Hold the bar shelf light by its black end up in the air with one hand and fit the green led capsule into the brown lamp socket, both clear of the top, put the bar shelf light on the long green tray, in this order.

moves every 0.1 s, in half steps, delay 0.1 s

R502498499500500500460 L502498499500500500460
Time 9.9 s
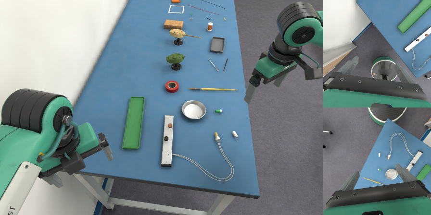C553 R571620352501600500414501449110e662577335 L452619295500600500586500551110e436576203

R488494513508494506460 L504498499502500499460
R464490535523486518460 L510500499503498497460
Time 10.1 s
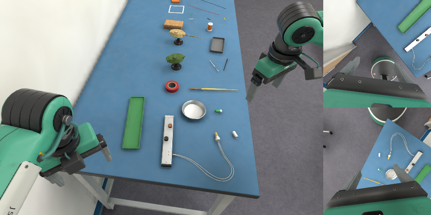C553 R571620352500600501414500448087e662577335 L453619295500600500586500551092e436576203

R441482557537476529460 L517502499503498495460
R423470576550468534500e494504502 L521502500505498493500
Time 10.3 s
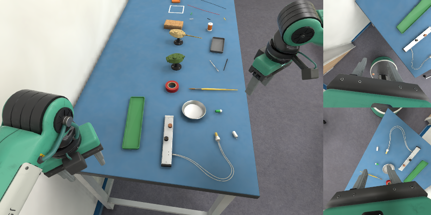C553 R565619358491599511418499442047e662577335 L454620295501600501585498552052e435577203

R412456582559464536500e494504502 L523502502506496492500
R409440579565460537500e493510504 L524502501506496492500
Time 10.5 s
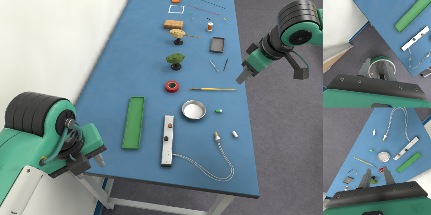C553 R553614369471590532429502430036e661577336 L457620295505600504584494553041e435578202

R413428568567458533500e493512504 L526502499506498492500
R419416555570458527500e490508503 L527502501508498491500
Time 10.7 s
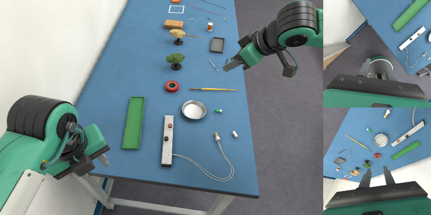C553 R543607377454576547440512421036e660578336 L460621295508599506584490554041e435578201

R423412539572460523500e490508503 L525502502508496491500
R425406526575460521500 L525502502506496492500
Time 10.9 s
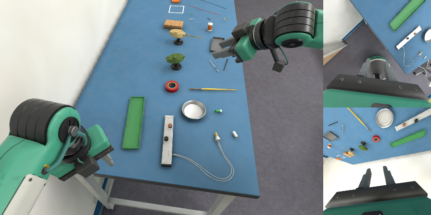C553 R534597381440557556451529418036e659579336 L462621296511599509582485555041e434580201

R431404511575462518500 L524502501506498492500
R436406496575464515500 L524502501506498492500
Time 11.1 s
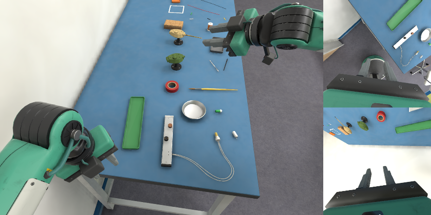C553 R526587383428537559460549422036e658580337 L465622296514598512581482555041e434580200

R441408479578466512500 L525502502506496492500
R446412467580468511500 L525502502506496492500
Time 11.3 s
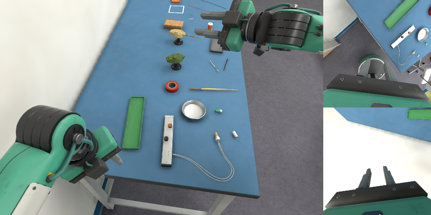C553 R521579382421521558466563431036e657581337 L467622297516598514581479555041e434581200

R449420454580470508500 L525502502508498491500
R452430443580472506500 L525502502507498489500
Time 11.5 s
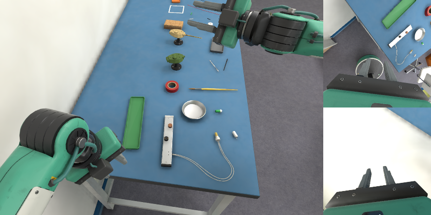C553 R514568377413497549471584454036e653586338 L470623297520596517579474556041e433583199

R456440432582474504500 L525502502505496491500
R458452425582476504500 L524502501506496492500
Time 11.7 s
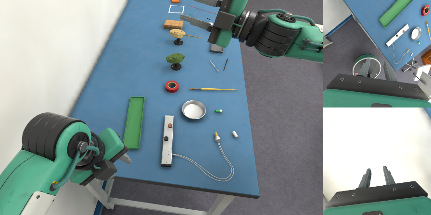C553 R509562370409482537473594479036e650590339 L473623298523595519577470556041e433584198

R461466420583476503500 L524502501506498492500
R463482413582478501500 L525500502506498492500
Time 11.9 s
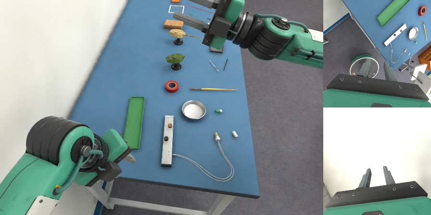C553 R505558363407474525473596499036e648594339 L475623298525594522576467556041e433584198

R465500412582478499500 L525500502508496491500
R465516412581478497500 L525502502508496491500
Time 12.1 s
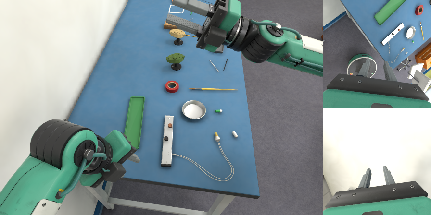C553 R500558352405468504471590533036e641603339 L478624299529592525573462556041e433586197

R465534412581478494500 L524502501506496492500
R466552419580480493500 L525502502506498492500
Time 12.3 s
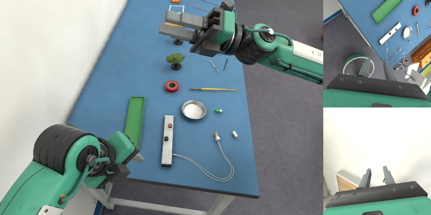C553 R496561342405471487469576557036e636608339 L481624299531591528571458556041e433587196

R468570422580478490500 L525500502506498492500
R472582429578476487500 L525500502506496492500e500502500
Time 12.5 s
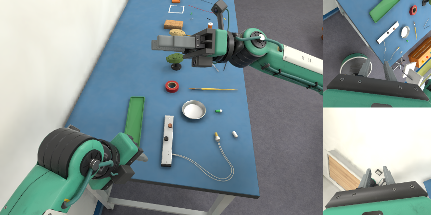C553 R492569333406481472466556575036e632611338 L483624299534589530570455556041e432588196

R474594438578476484500 L525502502506496492500
R479602450577476482500 L525502502508498491500
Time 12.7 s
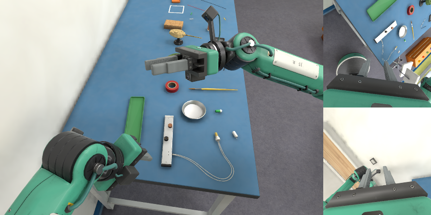C553 R489580326409497460461534586036e628610338 L486625300536587533567451556041e432588195

R482616463577474480500 L525502502508498491500
R485622476576472475500 L525500502506496492500
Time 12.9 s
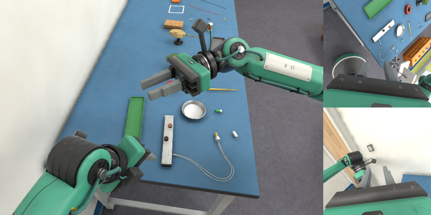C553 R488589323412511454456516588036e626610338 L488625300538586535566448555041e432589195

R492624491573472472500 L525500502506496492500
R500628506572472471500 L527500501506496492500
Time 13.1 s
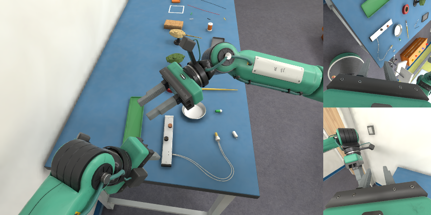C553 R486607321421538452444490583036e620605337 L491625301541583538562444555041e432590194

R505628519570472465500 L524500501506496492500
R513624534567472459500 L525500502508498491500
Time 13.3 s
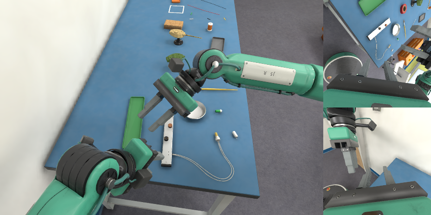C553 R486622323433560457434477571036e615601337 L494626301542581541560441554041e432591194

R520614546565472456500 L525502502508498491500
R528606558561472451500 L525502502506498492500
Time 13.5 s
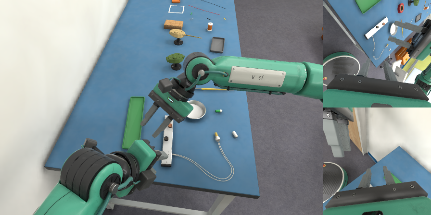C553 R488635328448579468422472556036e609597335 L496626301545578544557437553041e432593193

R536592564557476447500 L525500502506496492500
R544578568553480442500 L525500502506496492500
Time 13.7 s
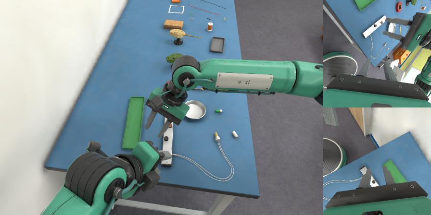C553 R490644334463590479414475546036e606595334 L498626302546576546555435552041e432593193

R543564563546484446500 L525500502506498492500
R536554548534488456500 L523500502505498493500
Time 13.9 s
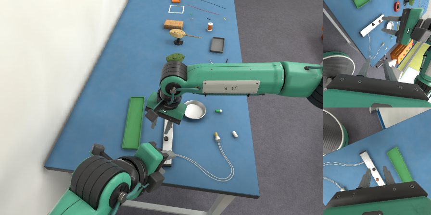C553 R496654343489599499406490533036e594589330 L501627302548573548552431551041e432595193

R526542531522494471500 L517500501503498495500
R514528514511498485500 L514500501503498497500
